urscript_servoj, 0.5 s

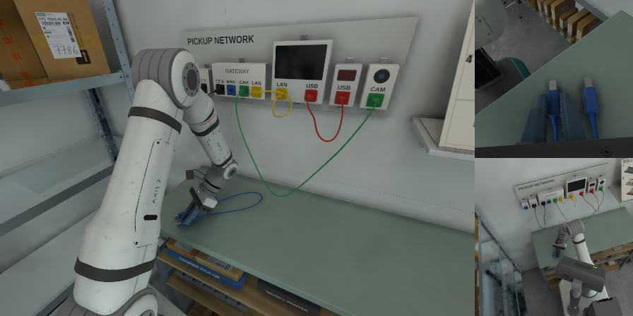R joints -14 34 117 31 67 21, 375 186 22, -61 33 -72, 48 87 -1, 13. Torso joints 469. Base. Camera 44 -264 549, 72 50 -49, 55 -83 -4
servoj([-0.2422, 0.5956, 2.0505, 0.5359, 1.1729, 0.3642])
rq_move(225)
set_torso([0.469])
set_base([0.000, 0.000, 0.0000])

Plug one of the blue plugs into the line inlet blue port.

servoj([-0.2420, 0.5656, 2.0549, 0.5310, 1.1941, 0.3782])
rq_move(255)
set_base([0.000, 0.000, -0.0001])
